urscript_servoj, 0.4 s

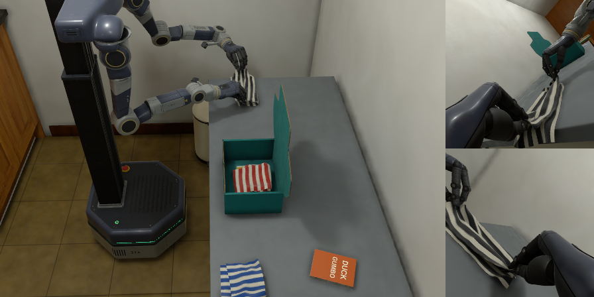R joints -10 2 -16 89 -3 -18 3, 527 18 845, 52 24 -82, 74 35 57, 0, tips 12 48 124, 23 49 125, 3 52 127, -12 49 120, -27 49 110. L joints 51 36 -42 43 108 -83 -106, 540 243 843, 32 -63 -71, -33 63 -71, 0, tips 13 -39 125, 21 -51 126, 4 -49 125, -13 -47 122, -28 -49 109. Torso joints 610. Base. Camera 399 -1558 2044, 3 72 -69, 100 -4 0
servoj([-0.1809, 0.0278, -0.2720, 1.5479, -0.0438, -0.3186, 0.0507]) # right
rq_move(255) # right
set_thumb([0.012, 0.048, 0.124]) # right
set_index([0.023, 0.049, 0.125]) # right
set_middle([0.003, 0.052, 0.127]) # right
set_ring([-0.012, 0.049, 0.120]) # right
set_little([-0.027, 0.049, 0.110]) # right
servoj([0.8869, 0.6295, -0.7268, 0.7532, 1.8839, -1.4507, -1.8507]) # left
rq_move(255) # left
set_thumb([0.013, -0.039, 0.125]) # left
set_index([0.021, -0.051, 0.126]) # left
set_middle([0.004, -0.049, 0.125]) # left
set_ring([-0.013, -0.047, 0.122]) # left
set_little([-0.028, -0.049, 0.109]) # left
set_torso([0.610])
set_base([0.000, 0.000, 0.0000])

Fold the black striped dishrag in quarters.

servoj([-0.1859, 0.0149, -0.2719, 1.5089, -0.0751, -0.2674, 0.0796]) # right
set_thumb([0.017, 0.063, 0.117]) # right
set_index([0.020, 0.038, 0.121]) # right
set_middle([0.004, 0.044, 0.122]) # right
set_ring([-0.013, 0.049, 0.120]) # right
set_little([-0.027, 0.049, 0.109]) # right
servoj([0.8703, 0.6260, -0.7171, 0.6957, 1.8867, -1.4578, -1.9064]) # left
set_thumb([0.016, -0.060, 0.117]) # left
set_index([0.020, -0.038, 0.120]) # left
set_middle([0.005, -0.043, 0.122]) # left
set_little([-0.027, -0.049, 0.109]) # left
set_base([0.000, 0.000, -0.0001])
